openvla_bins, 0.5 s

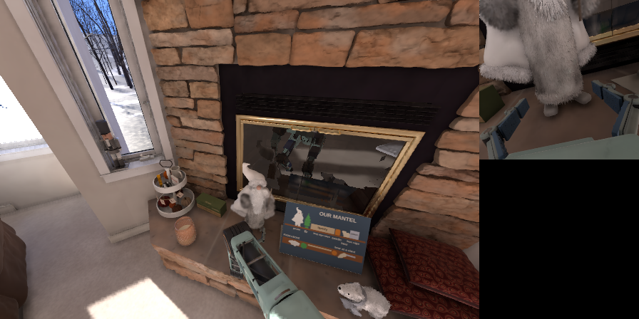R 82 425 1017, 31 -39 86, 95 14 -28, 138. Base. Head 0 31. Camera 946, 0 -86 -51

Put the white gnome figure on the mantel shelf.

139 111 158 128 129 128 255 128 128 128 128 128
